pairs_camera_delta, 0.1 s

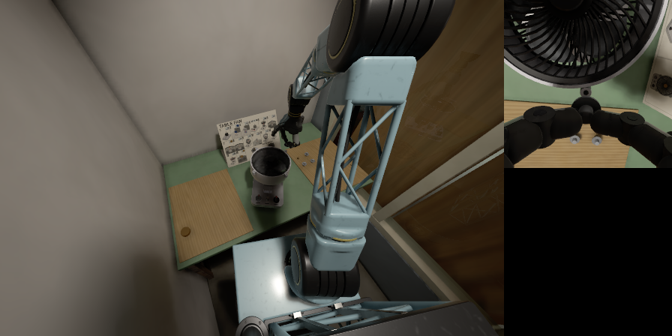R 193 -139 921, -1 60 80, -45 -71 53, 6, tips 0 -18 158, 30 98 175, 0 12 161, -30 95 176. Base. Camera 1700, 0 -62 -78

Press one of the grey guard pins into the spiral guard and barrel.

position x=+0 y=+0 z=+1 grip=-6 thumb thumb_x=+0 thumb_y=+8 thumb_z=-4 index index_x=+0 index_y=+0 index_z=+0 middle middle_x=+0 middle_y=-12 middle_z=-6 ring ring_x=+0 ring_y=+0 ring_z=+0 | base forward=+0 left=+0 turn_left=+0.0
